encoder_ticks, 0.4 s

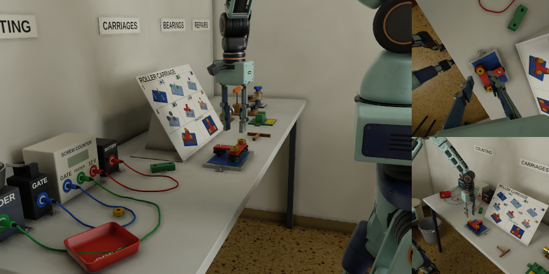R joints 2 38 -33 113 32 38 47, 423 -218 932, 0 -1 -100, 98 -22 0, 40. Torso joints 429. Base. Camera 117 825 1206, 34 -90 -28, -94 -35 -3
2073,2483,1675,3335,2415,2477,2583,40,429,0,0,2048

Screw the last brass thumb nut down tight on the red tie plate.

2180,2451,1812,3334,2276,2445,2143,40,430,0,0,2048
